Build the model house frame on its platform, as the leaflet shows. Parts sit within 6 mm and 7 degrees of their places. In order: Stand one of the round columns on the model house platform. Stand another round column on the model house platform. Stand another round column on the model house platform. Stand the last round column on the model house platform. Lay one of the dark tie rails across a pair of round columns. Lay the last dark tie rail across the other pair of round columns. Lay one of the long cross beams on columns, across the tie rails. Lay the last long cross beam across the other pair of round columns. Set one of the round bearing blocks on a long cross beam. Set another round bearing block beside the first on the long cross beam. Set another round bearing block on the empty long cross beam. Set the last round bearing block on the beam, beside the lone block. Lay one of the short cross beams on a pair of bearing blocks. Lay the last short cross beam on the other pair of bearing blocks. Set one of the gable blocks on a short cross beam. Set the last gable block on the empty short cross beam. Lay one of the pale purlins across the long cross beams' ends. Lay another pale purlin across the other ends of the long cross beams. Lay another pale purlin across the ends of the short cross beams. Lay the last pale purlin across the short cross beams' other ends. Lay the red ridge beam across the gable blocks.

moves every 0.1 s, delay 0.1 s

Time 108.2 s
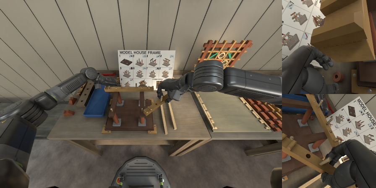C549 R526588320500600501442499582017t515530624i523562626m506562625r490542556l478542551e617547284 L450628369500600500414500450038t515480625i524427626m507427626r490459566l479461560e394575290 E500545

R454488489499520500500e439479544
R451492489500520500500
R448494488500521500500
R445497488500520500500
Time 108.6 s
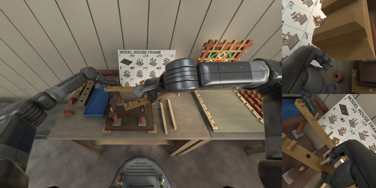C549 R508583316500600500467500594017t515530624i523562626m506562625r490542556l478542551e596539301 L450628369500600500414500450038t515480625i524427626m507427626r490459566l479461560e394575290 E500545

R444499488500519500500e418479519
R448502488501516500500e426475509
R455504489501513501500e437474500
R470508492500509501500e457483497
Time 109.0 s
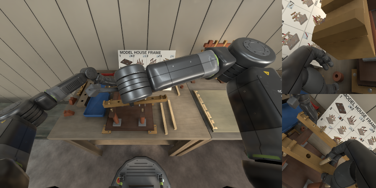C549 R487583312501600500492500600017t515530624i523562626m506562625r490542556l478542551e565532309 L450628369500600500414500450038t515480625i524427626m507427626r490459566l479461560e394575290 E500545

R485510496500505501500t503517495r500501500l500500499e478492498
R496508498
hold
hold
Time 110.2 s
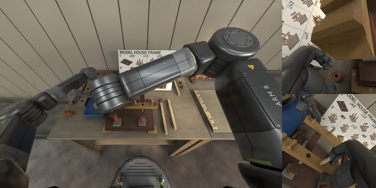C549 R479587310500600501500499600017t515530624i523562626m506562625r490543556l478542551e554527309 L450628369500600500414500450038t515480625i524427626m507427626r490459566l479461560e394575290 E500545

R501503499
R501507498501500499500
R501508498502499499500
R500506499
R501505499
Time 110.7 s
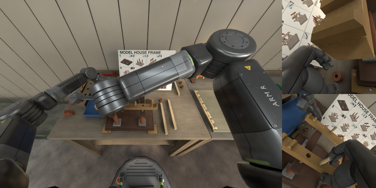C549 R479589310501600502500498600017t515530624i523562626m506562625r490543556l478542551e553529309 L450628369500600500414500450038t515480625i524427626m507427626r490459566l479461560e394575290 E500545

R501506499
R502505499
R501505499
hold
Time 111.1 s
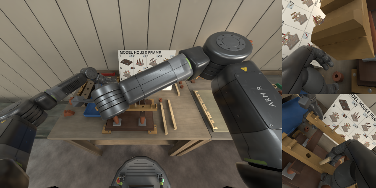C549 R479592310501600502499498600017t515530624i523562626m506562625r490543556l478542551e552530309 L450628369500600500414500450038t515480625i524427626m507427626r490459566l479461560e394575290 E500545

hold
hold
R501502499499500501500
R501506499
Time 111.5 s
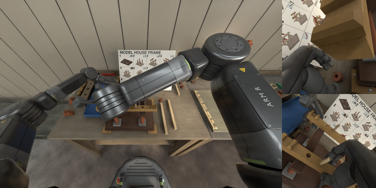C549 R479593310501600502499498600017t515530624i523562626m506562625r490543556l478542551e552531310 L450628369500600500414500450038t515480625i524427626m507427626r490459566l479461560e394575290 E500545

R502508500
R501506500
R501503499
hold
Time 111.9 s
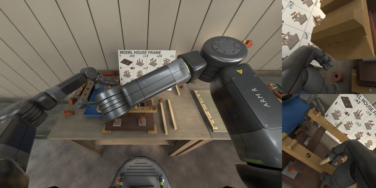C549 R479596310500600501499499600017t515530624i523562626m506562625r490543556l478542551e553533310 L450628369500600500414500450038t515480625i524427626m507427626r490459566l479461560e394575290 E500545

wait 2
Rt501509498i500496499m500496499
Rt500501500i500499500m500499500
Rt500499500i500501500m500501500
Rt500499500i500502500m500502500
Rt500498500i500502500m500502500
Rt500498500i500503500m500503500
Rt500492500i500509500m500509500r500498503l500499503
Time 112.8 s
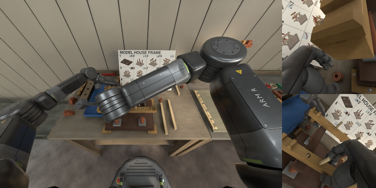C549 R479596310500600501499499600022t515528624i524564626m507564626r490543556l478542551e552533310 L450628369500600500414500450038t515480625i524427626m507427626r490459566l479461560e394575290 E500545

Rt500493500r500497504
Rt500495500r500498507l501498506
Rl501499503
Rr500500504
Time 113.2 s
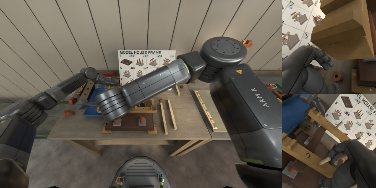C549 R479596310500600501499499600037t515521624i524573626m507573626r490540560l478540554e552533310 L450628369500600500414500450038t515480625i524427626m507427626r490459566l479461560e394575290 E500545

Rr500500502l500500502
R501492499r500500502l500500503
R501481499r500500502l500500502
R506471505l500500502e511483496
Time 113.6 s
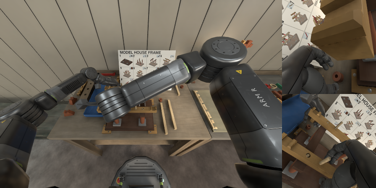C549 R479595310500600501499499600038t515520624i524573626m507573626r490540565l478539558e552533310 L450628369500600500414500450038t515480625i524427626m507427626r490459566l479461560e394575290 E500545

R515468515e523481495
R525471525500498500500
R533474533500494500500l501500500
R539480537500490500500
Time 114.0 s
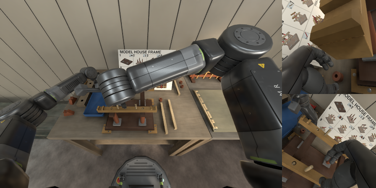C549 R484584315500600501499499600038t515520624i524573626m507573626r490540566l478539559e561526308 L451628368500600500414500450038t515480625i524427626m507427626r490459566l479461560e394575290 E500545

R543485539500487500500
R545492537500486500500
R546499536500485500500e557513482
R546507535500485500500
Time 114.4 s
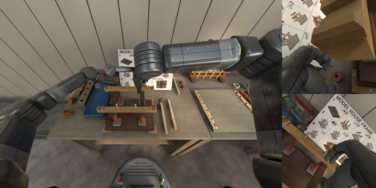C549 R499578330500600501483499599038t515520624i524573626m507573626r490540566l479539559e583528304 L450628368500600500414500450038t515480625i524427626m507427626r490459566l479461560e394575289 E500545

R545514535500484500500
R542523532500483500500
R540531529501483500500
R536539524501483500500
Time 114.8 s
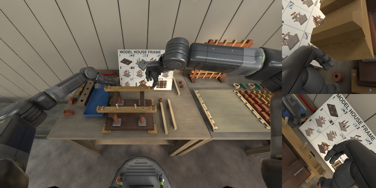C549 R516583344500600500462500593038t515520624i524573626m507573626r490540566l479539559e601536297 L450628368500600500414500450038t515480625i524427626m507427626r490459566l479461560e394575290 E500545

R532544519500484500500
R529548515500484500500e515524489
R525550511500485500500
R522552508501487500500
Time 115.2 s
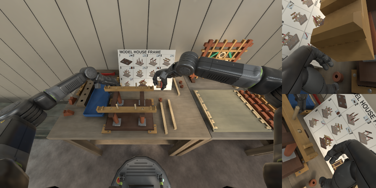C549 R529600353500600500443500582038t515520624i524573626m507573626r490540566l479539559e610547291 L450628368500600500414500450038t515480625i524427626m507427626r490459566l479461560e393575289 E500545

R518555506500489500500
R512549504500492500500
R506540502500495500500
R501526499e497509502
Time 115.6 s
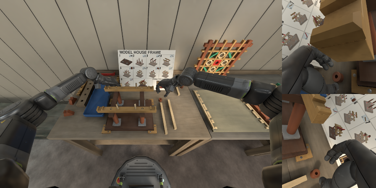C549 R536621356500600500431500572038t515520624i524573626m507573626r490540566l479539559e612557289 L450628368500600500414500450038t515480625i524427626m507427626r490459566l479461560e394575290 E500545

R500511499
R500501499501500500500
hold
R500499499
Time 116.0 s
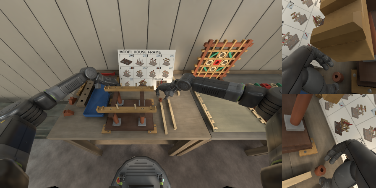C549 R536628356500600500429500571038t515520624i524573626m507573626r490540566l479539559e611559290 L450628368500600500414500450038t515480625i524427626m507427626r490459566l479461560e394575289 E500545

hold
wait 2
R499498500
hold
hold
